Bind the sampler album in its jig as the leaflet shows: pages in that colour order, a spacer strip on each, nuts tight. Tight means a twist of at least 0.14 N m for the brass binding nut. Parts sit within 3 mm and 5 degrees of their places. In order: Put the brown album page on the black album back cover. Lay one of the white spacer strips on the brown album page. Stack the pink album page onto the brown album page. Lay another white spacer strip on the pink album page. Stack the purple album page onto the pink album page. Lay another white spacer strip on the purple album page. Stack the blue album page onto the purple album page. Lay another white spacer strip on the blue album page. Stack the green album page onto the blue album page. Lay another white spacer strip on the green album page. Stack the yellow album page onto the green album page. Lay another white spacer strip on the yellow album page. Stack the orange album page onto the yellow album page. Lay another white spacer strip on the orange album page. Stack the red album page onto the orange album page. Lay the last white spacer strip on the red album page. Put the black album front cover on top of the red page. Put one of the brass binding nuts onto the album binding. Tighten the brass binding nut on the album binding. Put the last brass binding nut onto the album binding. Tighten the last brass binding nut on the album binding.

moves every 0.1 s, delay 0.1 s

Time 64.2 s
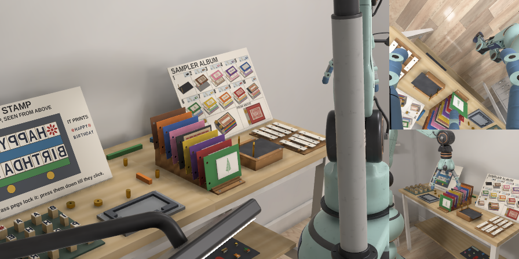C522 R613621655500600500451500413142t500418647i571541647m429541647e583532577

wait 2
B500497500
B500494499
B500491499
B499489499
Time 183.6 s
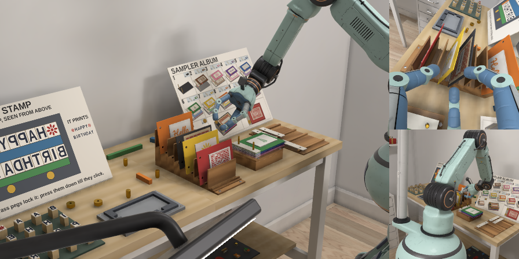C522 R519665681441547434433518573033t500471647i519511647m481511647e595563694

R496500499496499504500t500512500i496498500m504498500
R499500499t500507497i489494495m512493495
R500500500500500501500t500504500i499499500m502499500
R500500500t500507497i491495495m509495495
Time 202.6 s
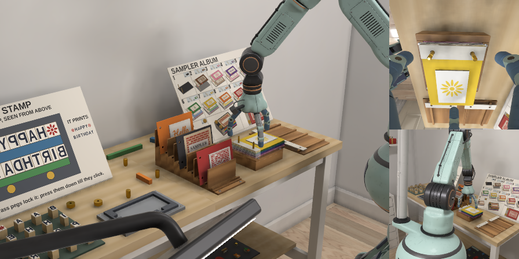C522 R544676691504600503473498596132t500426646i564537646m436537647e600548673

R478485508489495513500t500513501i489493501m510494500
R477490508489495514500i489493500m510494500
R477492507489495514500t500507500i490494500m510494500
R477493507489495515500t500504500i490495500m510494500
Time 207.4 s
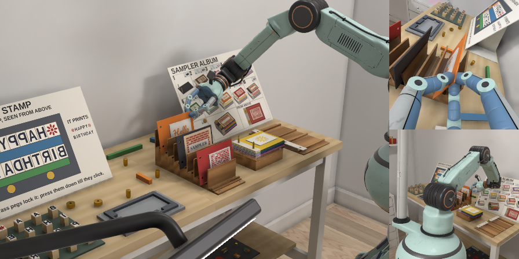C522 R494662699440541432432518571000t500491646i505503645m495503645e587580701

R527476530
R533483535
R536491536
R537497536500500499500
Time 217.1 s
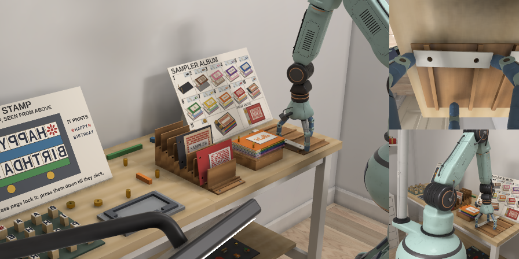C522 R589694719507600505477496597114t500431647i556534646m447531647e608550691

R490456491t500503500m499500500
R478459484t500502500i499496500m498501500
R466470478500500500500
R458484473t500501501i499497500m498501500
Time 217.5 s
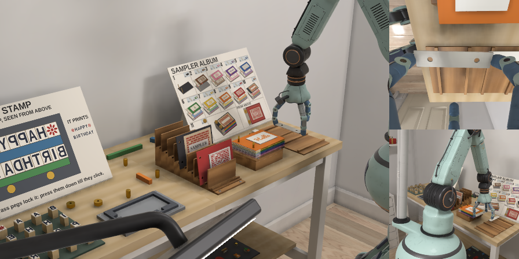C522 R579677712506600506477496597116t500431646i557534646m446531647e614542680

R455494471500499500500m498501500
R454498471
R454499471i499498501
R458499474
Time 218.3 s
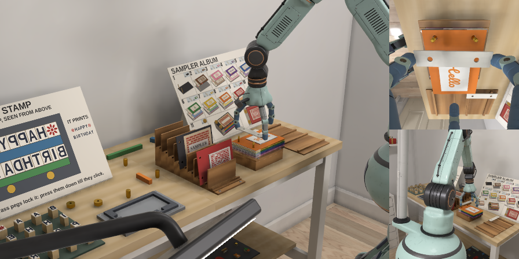C522 R548674693507600506477495597115t500431646i557534646m446531647e600548672

R499500500t500504501i496495501
Rt500503501i497496501m499500500
Rm499501500
R499500499t500502500i498497500m498501500
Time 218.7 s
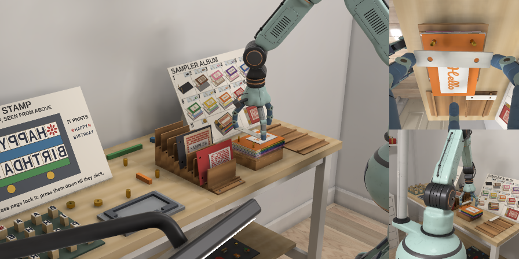C522 R548674693506600506477496597115t500431647i557534646m447531647e600548672

R497503497500499500500m498501500
R494507495499498499500
R494507495
R496506496500499500500
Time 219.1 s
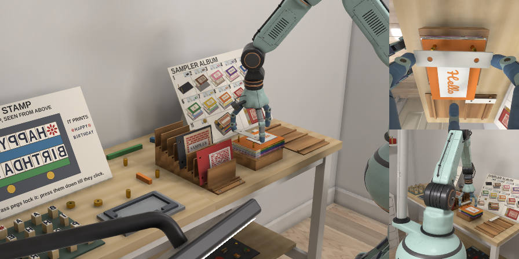C522 R546677691507600505475497597117t500431646i557534646m445532647e598549672

R497505498i499497501
R498505499m499501500
R499504499
R500504500
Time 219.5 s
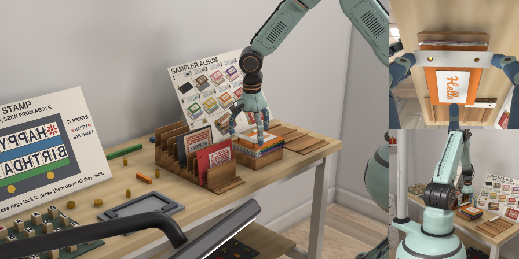C522 R545679690507600506474496597118t500431646i558534646m444532647e596551672

Rt500503501i496497501m501499500
Rt500505501i494496501m503498500
Ri494495501m504498500
hold
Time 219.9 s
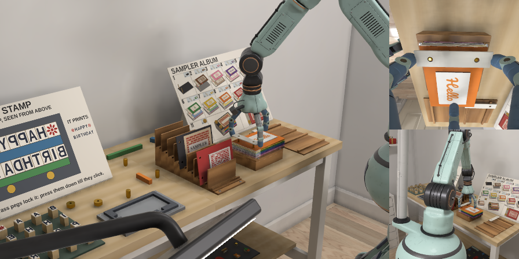C522 R545679690507600506474496597114t500432647i557534647m447530647e596551672

Rt500503500i496495500m501500500
Ri498496500m498501500
R500501500t500502500
R500503499
R501505499i498497501m498501500
R501506500
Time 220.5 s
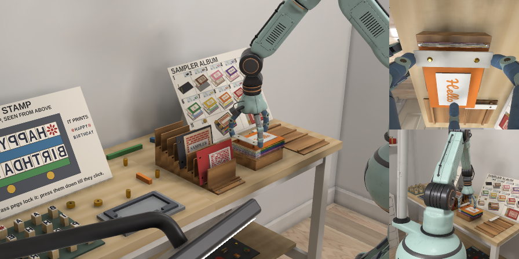C522 R545681690507600506474496597116t500431646i557534646m446531647e595551672

R500507500
R500507500t500501500i498498500
R500505500i499499500
Rt500499500i501501500
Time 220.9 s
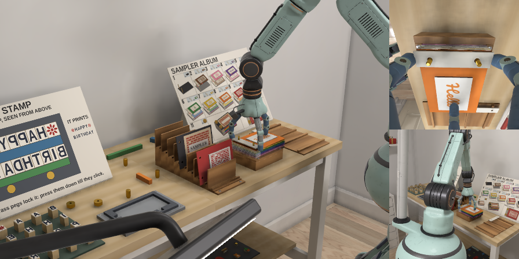C522 R545683690507600506474496597117t500431646i557534646m445532647e594553672

R500500500t500497500i503502500m497502500
Rt500495500i505502500m495503500
Rt500495500i505502500m493504500
Rt500498500
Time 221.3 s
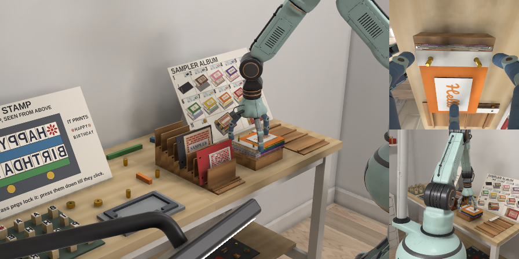C522 R545683690507600506474496597128t500426646i562537646m440535647e594553672

Rm496502499
Rt500501500i501500500
hold
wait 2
R501485501499499501500
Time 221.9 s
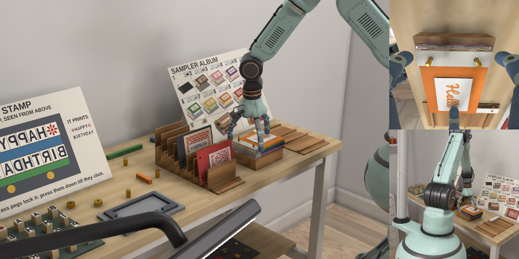C522 R545683690507600506474496597132t500426646i564537646m436537646e594553672

R501472500497498504500
R499475497494497508500
R496485494490496511500
R493492492489495513500
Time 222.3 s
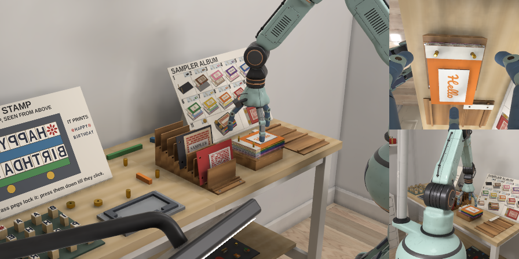C522 R544674688496600497470502595132t500426646i564537646m436537646e603546672

R492495492489495514500t500507500i494496500m506497500
R493497491489495514500t500513500i489493500m511494500
R493498491489495514500i489494500m511494500
R492499492489495514500t500507500i489494500m511494500
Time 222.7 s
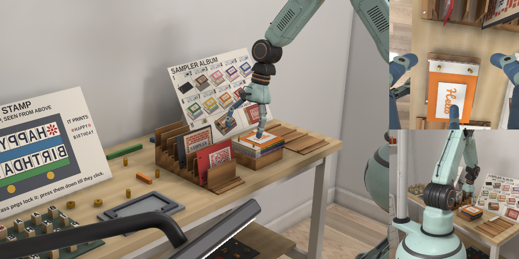C522 R540672684476595480462510592110t500437646i555531646m446532646e606545675

R492499492489495514500t500504500i489494500m511494500
R492498491489495514500t500504500i489494500m511494500
R493499491488495514500t500506500i489494500m511494500
R492499491488495514500t500508500i489494500m510494500
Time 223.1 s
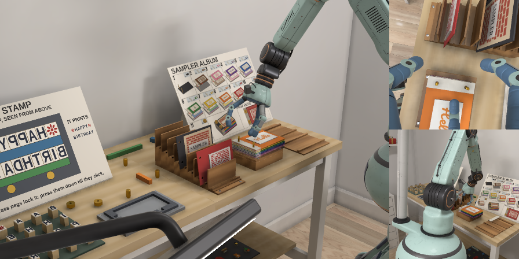C522 R536671679458581460451517586084t500444646i540524646m460524646e605547680

R491499491489495514500t500509500i490494500m510494500
R492499491489495514500t500509500i490494500m510494500
R492499491489495514500t500512500i490494500m510494500
R492499491489495514500t500512500i490494500m510494500
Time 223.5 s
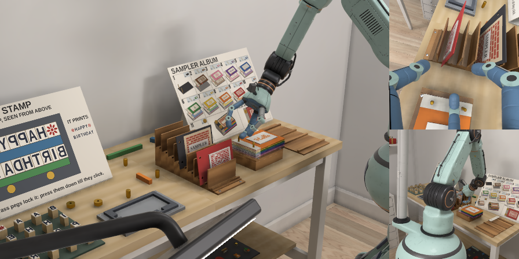C522 R532670675447566446442519580060t500455646i530517646m470518647e601552686

R492499491489495514500t500512500i490494500m510494500
R492500493490495513500t500511500i490494500m510494500
R494500494492496511500t500511500i491495500m509495500
R496500495494498508500t500511500i496497500m504497500
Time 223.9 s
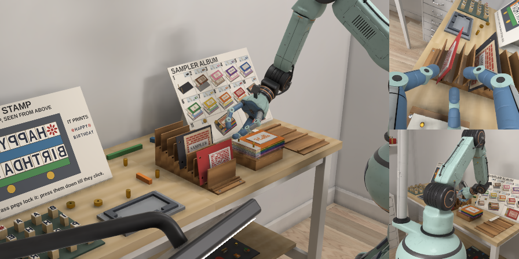C522 R529669671441546434434518573033t500470646i518511647m482511647e596560691

R498500497496499504500t500511500i497498500m503498500
R499500498t500502500i496498499m504498499
Rt500509496i484491492m516491492
Rt500503499i496498498m504498498
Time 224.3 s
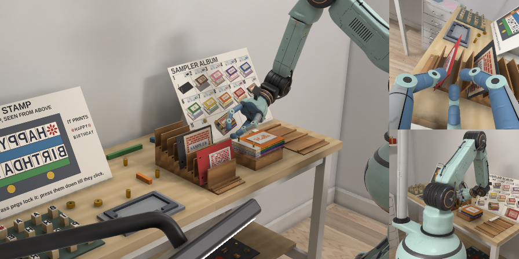C522 R528669670440542432432518571016t500479645i512507645m488507645e594562693

Rt500513495i488493492m512493492
R499501499t500500502i508505504m492504504
R496508494t500498501i502501502m498501502
R492515488t500504498i493496496m507496496
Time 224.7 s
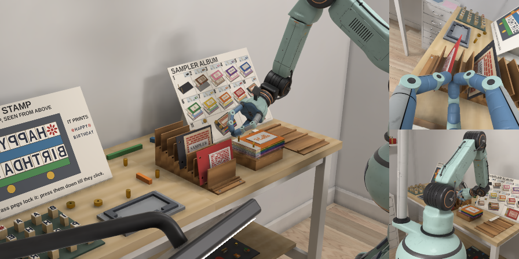C522 R527670669440542432432518571010t500484645i510506644m490506644e593564692

R491515487t500498502i505503502m495503502
R493511490
R496506495500500501500
hold
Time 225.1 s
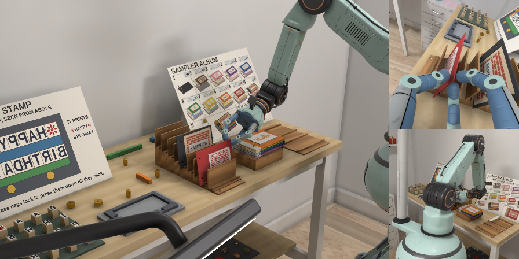C522 R524675665440541432432518571018t500483647i514508646m485508646e589568691

hold
Rt500505500i497498501m504498501
hold
Rt500506500i496498500m505498500
Rt500505500i495497500m506497500
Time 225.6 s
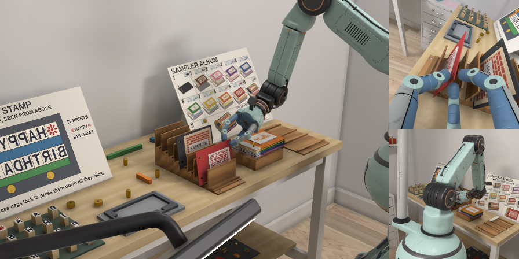C522 R524675665440541432432518571012t500487647i513507647m488507647e589568691

Ri495497500m505497500
Rt500500499i495497500m505497500
Ri495497499m505497499
Rt500508496i493496495m508495495
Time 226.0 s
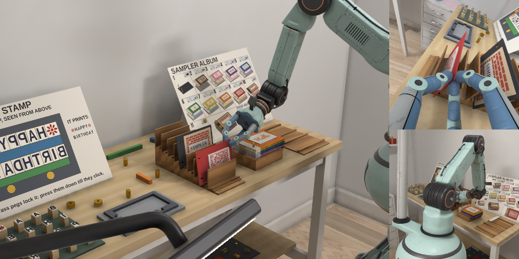C522 R524675665440541432432518571003t500488647i507504647m494504648e589568691

Rt500519490i480489485m520488484
Rt500528483i470483472m530483471
Rt500529480i468482469m532482468
R500498501t500528481
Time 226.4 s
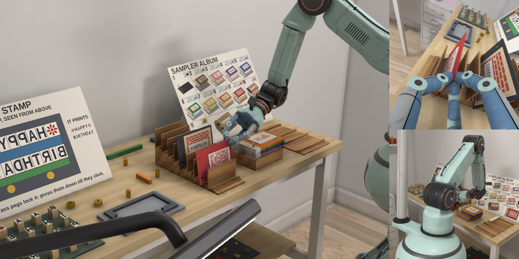C522 R524675665440541432432518571000t500491646i505503645m496503646e589568691

R503490505i469482470
R507479511
R511467518
R515459523
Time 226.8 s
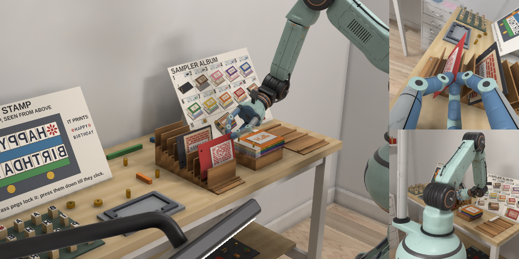C522 R527666669439542432432517571000t500492646i505503645m496503646e595561691

R522463529
R529472534
R534484536
R537494537499499499500
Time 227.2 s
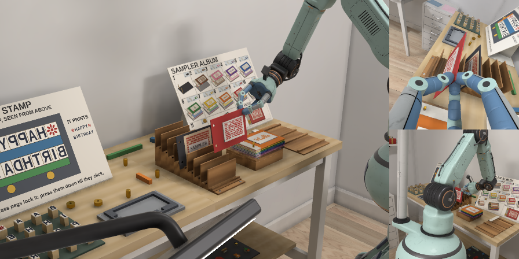C522 R539654684439542432432517572000t500492646i505503645m496503646e608552694

R535501537497499496500
R530504534493500492500
R520506526490500489500
R511507518488500487500
